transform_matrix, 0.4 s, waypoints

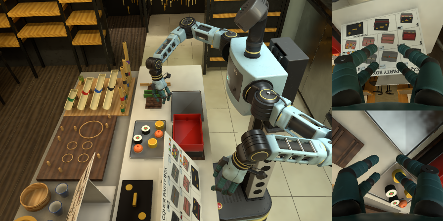R 427 -217 911, -14 17 -97, -62 75 22, 28, tips 18 -22 131, 19 22 131, -19 22 131, -19 -22 131. L 298 481 1120, 32 -12 -94, 35 94 0, 34, tips 19 25 131, 19 -25 131, -19 -25 131, -19 25 131. Base. Camera 490 948 1898, -5 -73 -68, -99 11 -5
right matrix: -0.770 -0.623 -0.140 0.427 -0.638 0.750 0.174 -0.217 -0.003 0.224 -0.975 0.911; gripper: 0.028; thumb: 0.018 -0.022 0.131; index: 0.019 0.022 0.131; middle: -0.019 0.022 0.131; ring: -0.019 -0.022 0.131
left matrix: -0.881 0.346 0.323 0.298 0.324 0.938 -0.122 0.481 -0.345 -0.002 -0.939 1.120; gripper: 0.034; thumb: 0.019 0.025 0.131; index: 0.019 -0.025 0.131; middle: -0.019 -0.025 0.131; ring: -0.019 0.025 0.131
base: 0.000 0.000 0.000

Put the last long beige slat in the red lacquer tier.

right matrix: -0.981 -0.195 -0.019 0.444 -0.196 0.977 0.089 -0.382 0.001 0.091 -0.996 0.886; gripper: 0.029; index: 0.019 0.023 0.131; middle: -0.019 0.023 0.131
left matrix: -0.881 0.346 0.323 0.298 0.324 0.938 -0.120 0.480 -0.344 -0.001 -0.939 1.120
